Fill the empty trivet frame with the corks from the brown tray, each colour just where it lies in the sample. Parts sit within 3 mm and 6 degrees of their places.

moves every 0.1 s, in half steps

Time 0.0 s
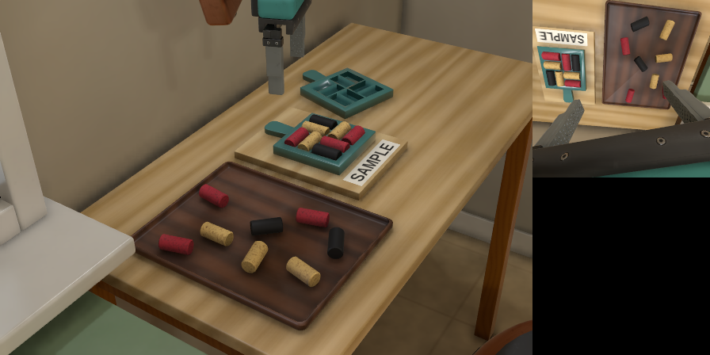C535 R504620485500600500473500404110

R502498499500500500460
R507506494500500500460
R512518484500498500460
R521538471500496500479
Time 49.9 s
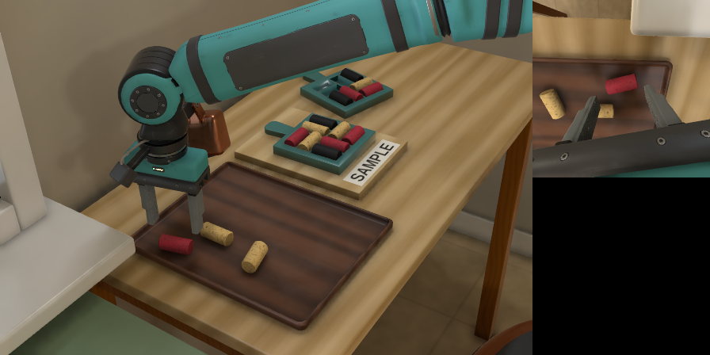C535 R460671463500600501406500534062

hold
hold
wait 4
R501498502
R501498504
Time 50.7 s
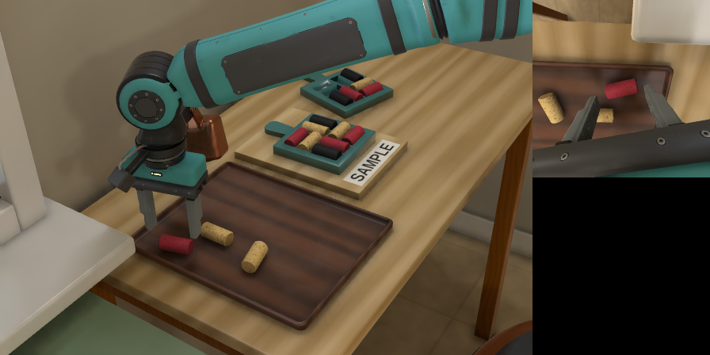C535 R459672463500600500406500533062

hold
hold
hold
R504514499500498500500
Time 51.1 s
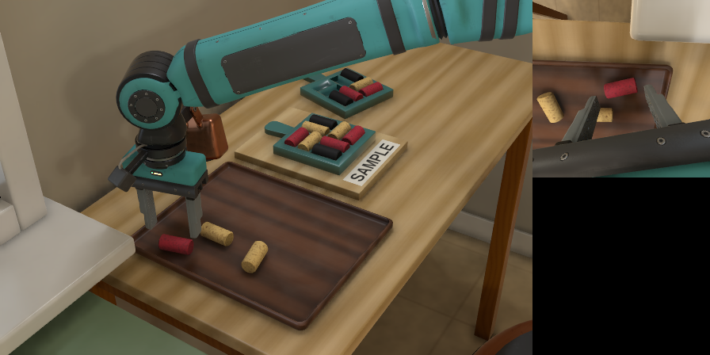C535 R459672463500600500406500533062

R504530501
R503534501
R503526501
hold
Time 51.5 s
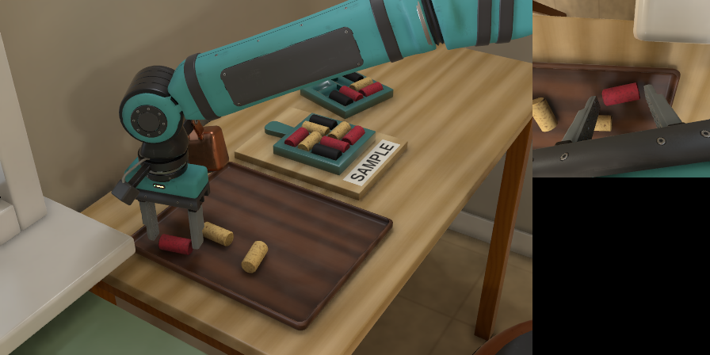C535 R460678463500600500405500532062

R502504499
hold
R502498499501500502482
hold
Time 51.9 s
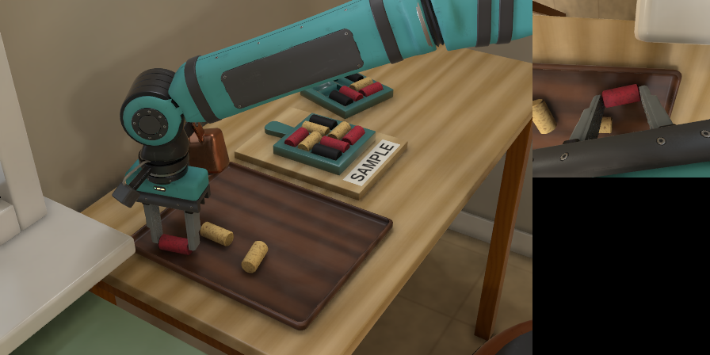C535 R460678463500600500405500532048

hold
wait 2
R501498502500500500495
hold
hold
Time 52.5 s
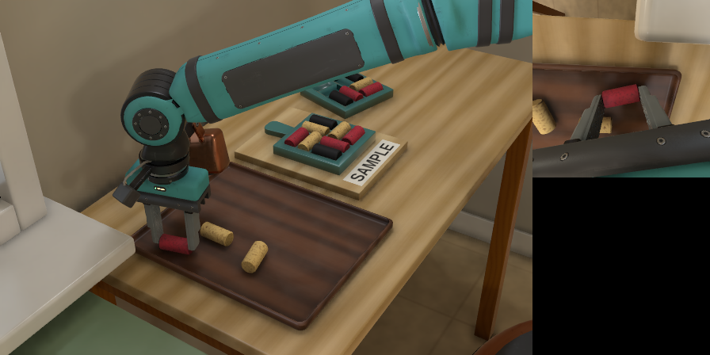C535 R460678463500600501405500532048

hold
R506476504
R509458514
R523444543500494500500
R540448575500488500500
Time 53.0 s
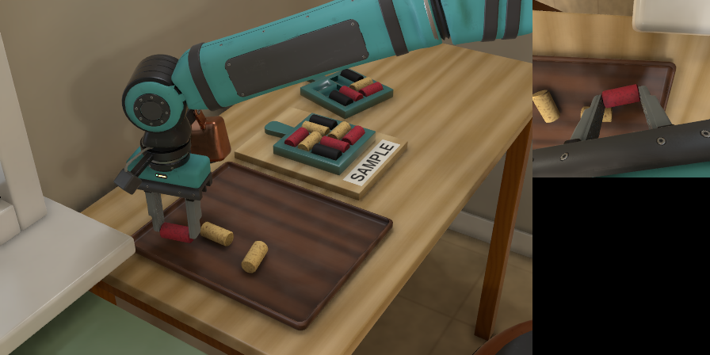C535 R461672466500600501405499532048

R557458608500480500500
R566468626500474500500
R572478636500470500500
R574484641500468500500
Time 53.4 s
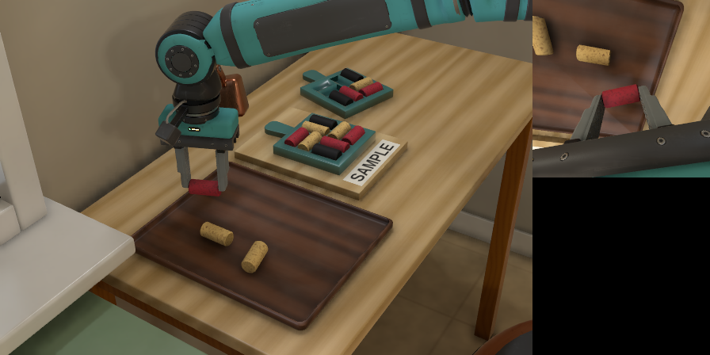C535 R472666487499600499401500517048

R575486641502468500500
R575490642502468498500
R573494641502468498500
R574496643502468500500
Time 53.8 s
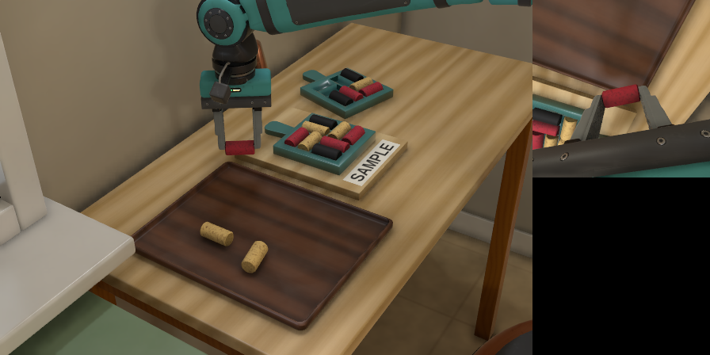C535 R485665512500600499400500497048

R573496643502468500500
R574498643504468500500
R574500641504468499500
R575502640502468498500
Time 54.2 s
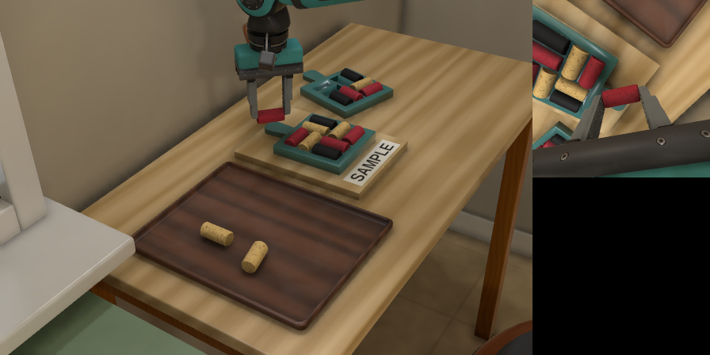C535 R498665538500600499403499477048

R575502641502468499500
R573504642502466501500
R573506642502466501500
R573508638503468499500
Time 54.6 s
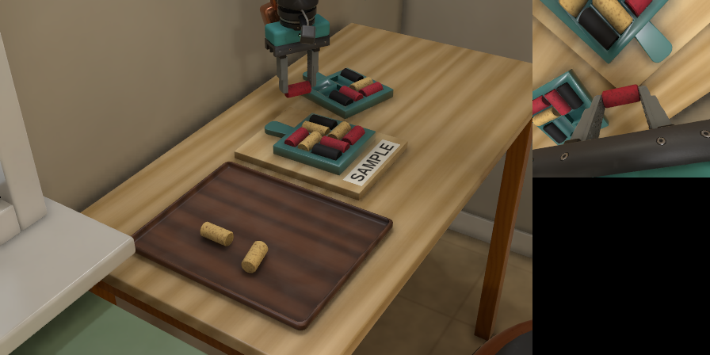C535 R511665564499600499410499457048

R565512624503470499500
R555512605503472499500
R541514576501476498500
R528514552501482498500
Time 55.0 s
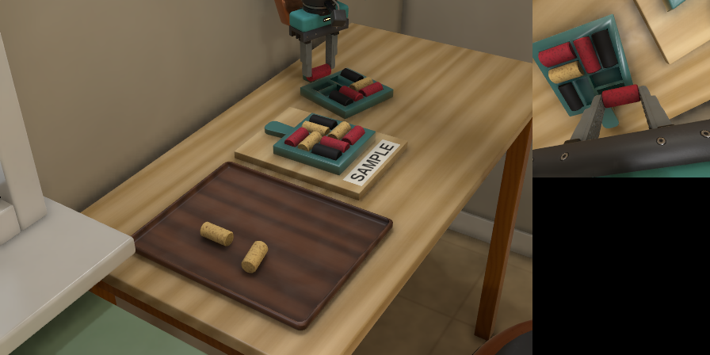C535 R521668584500600500419499442048

R515510528501488498500
hold
R502498501
hold
hold
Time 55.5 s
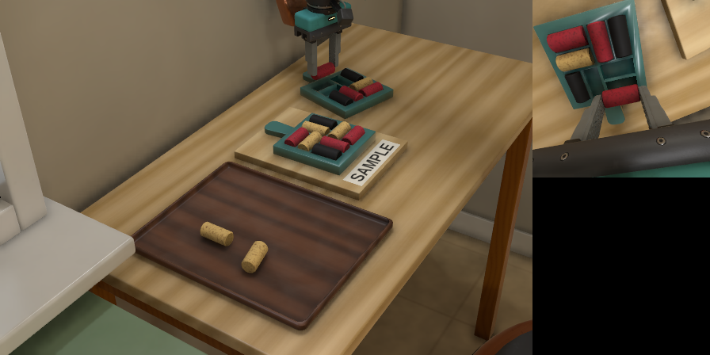C535 R523670587500600500422500438048

hold
hold
R501496496
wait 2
R501498496
hold
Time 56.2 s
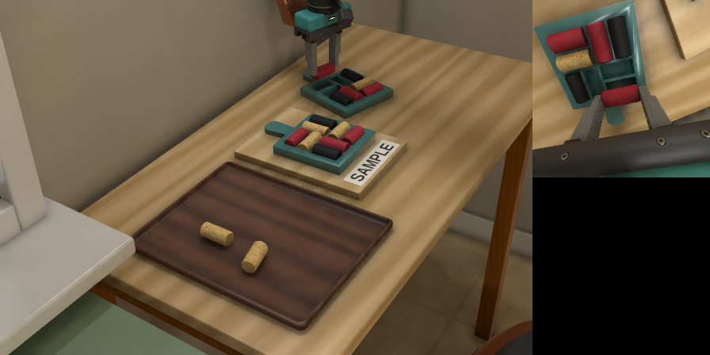C535 R523670587500600500422500438048

hold
R501512498
R501528498502502501500
R501536498
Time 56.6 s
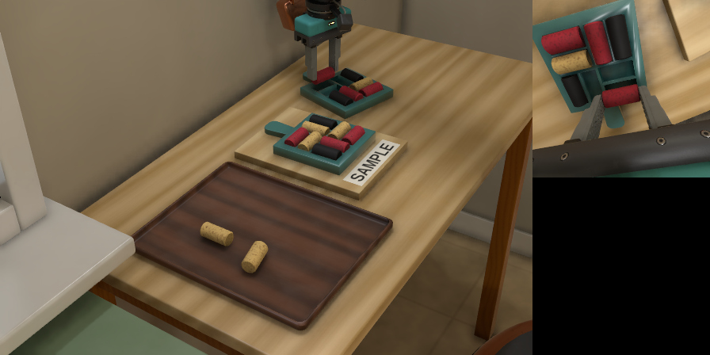C535 R523673587500600500421500438048

R500532497
R500522497
R501514498500500500510
R502506497500500500507
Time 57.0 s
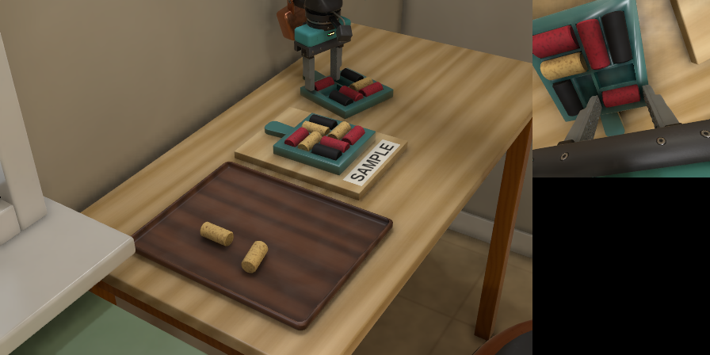C535 R523677587500600500421500438058

hold
hold
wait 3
R501476496
R499454489500500500507
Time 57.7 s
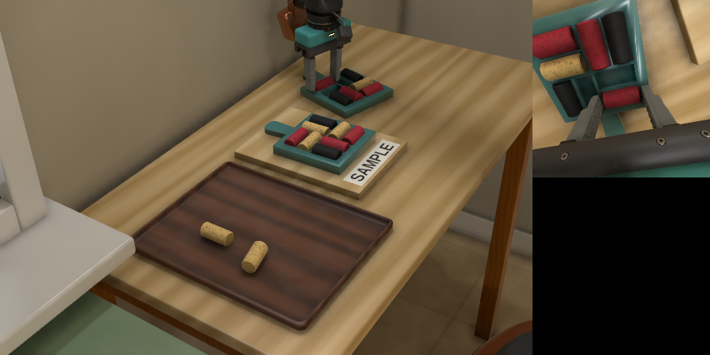C535 R523677587500600500421500438055

R491436460500496500500
R484436426500494500500
R474444391500490500500
R469456367500486500500
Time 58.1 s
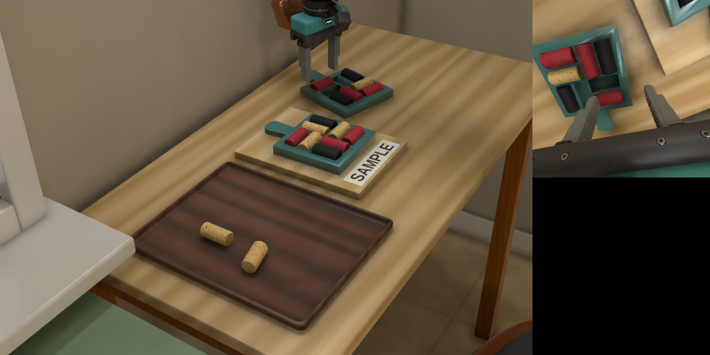C535 R520666576500600501423500436062

R465470351499484502500
R463478345499484502500
R463484343499484501500
R462490344499484499500
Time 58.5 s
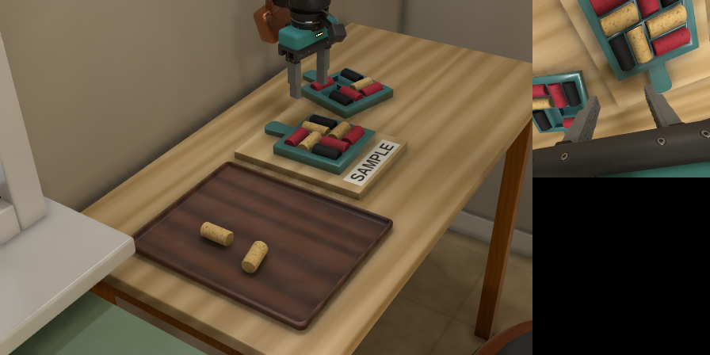C535 R513662549500600501430500429062

R463494343499482499500
R462496344499482501500
R463498343498482501500
R462500344498484501500
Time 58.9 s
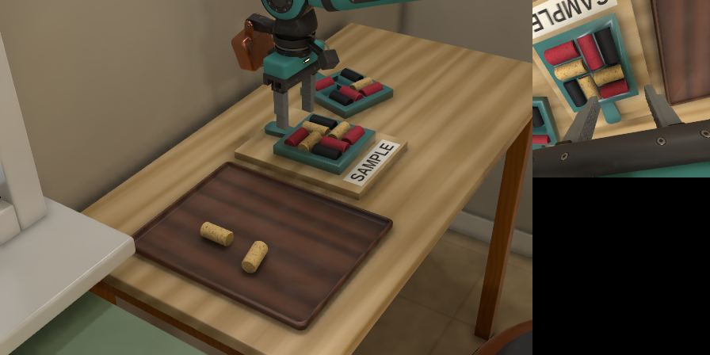C535 R506661521500600501439501421062

R464504343497484500500
R462508344498484501500
R464510344498484501500
R462512345498484501500
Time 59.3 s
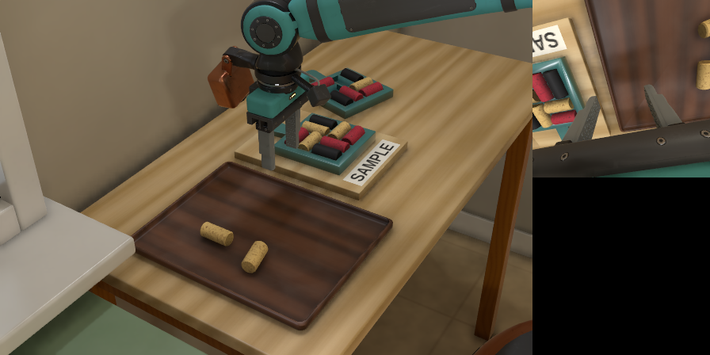C535 R499663493500600501447501415062

R461516345498482501500
R463520348497482499500
R468524364497484499500
R473528386498486501500
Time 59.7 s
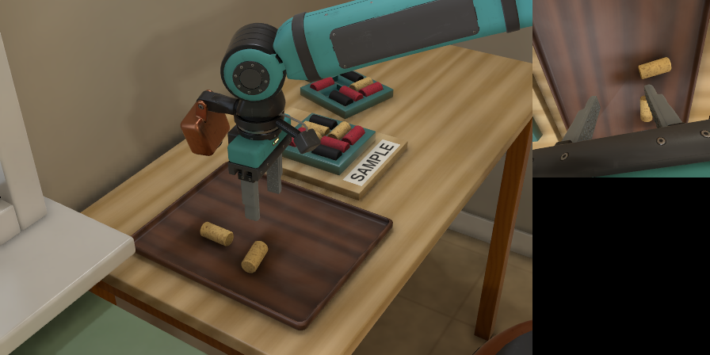C535 R493666466500600501456501410062

R481530420498488501500
R487528449498490501500
R494518476
R498508490
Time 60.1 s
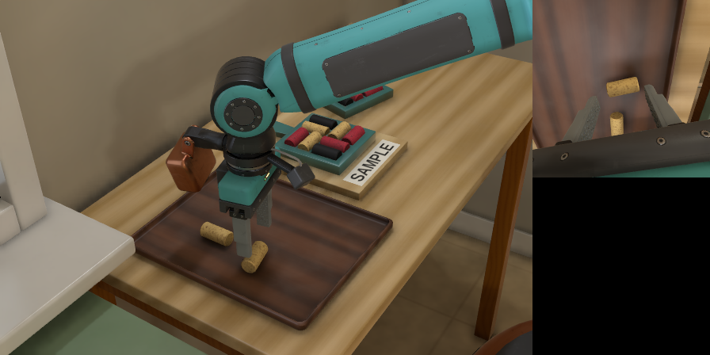C535 R490671455500600501462501407062

R501500497498500501500
hold
hold
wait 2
R503498503
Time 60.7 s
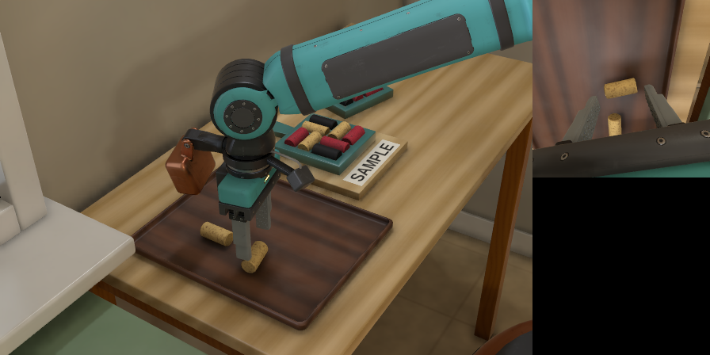C535 R490672454500600500462500407062

hold
R502498504
hold
hold
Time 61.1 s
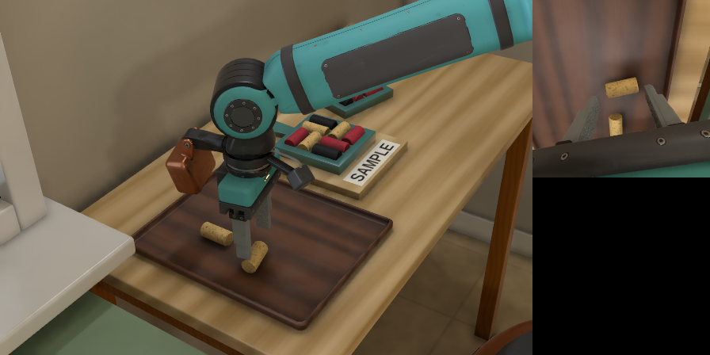C535 R490672455500600500462500407062

R502498499
hold
R502508499
R502524499
R502534499
R502530499
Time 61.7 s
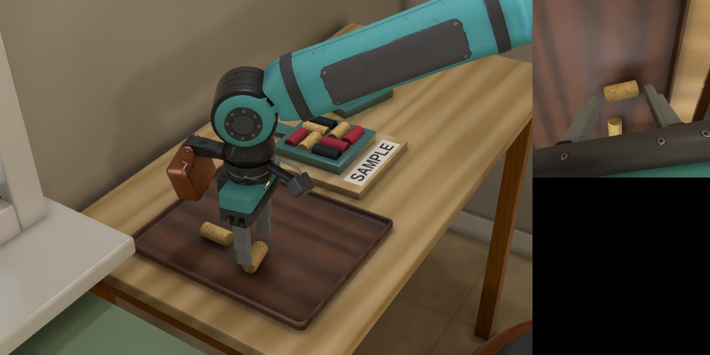C535 R490675455500600500462500407062

R502518499
R502508499
hold
hold
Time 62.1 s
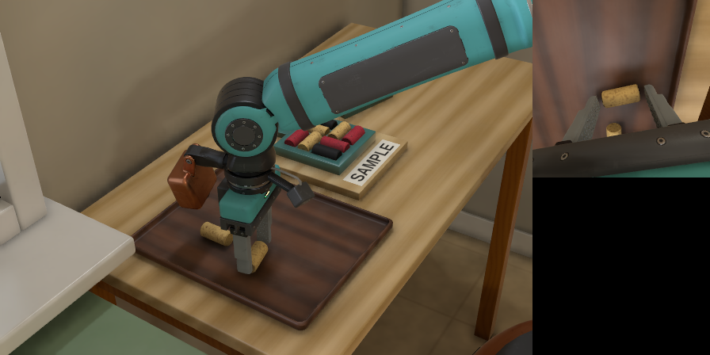C535 R490678455500600500462500407062

R503498501500500500482
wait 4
R502496499500500500496
hold
hold
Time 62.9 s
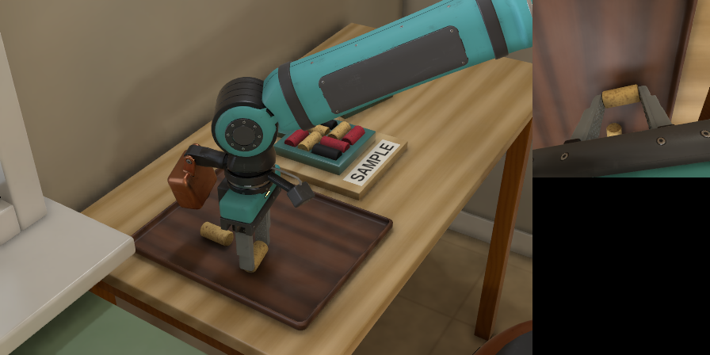C535 R490678455500600500462500407048

R503498501500500500505
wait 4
R501478502
R503456507
R511436532501502502500
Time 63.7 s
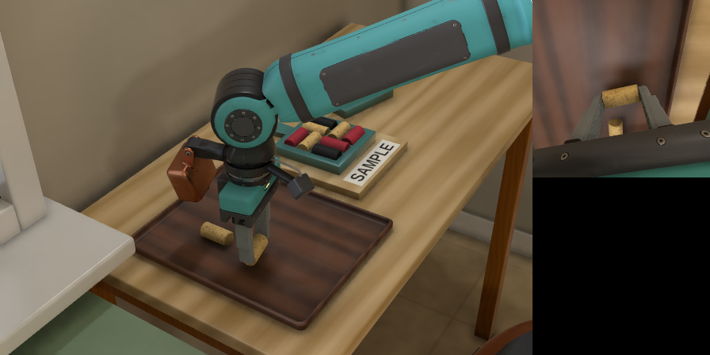C535 R490674456500600500462500407048

R521430563501506502500
R532438599500510500500
R539450627500514500500
R542464643500516500500
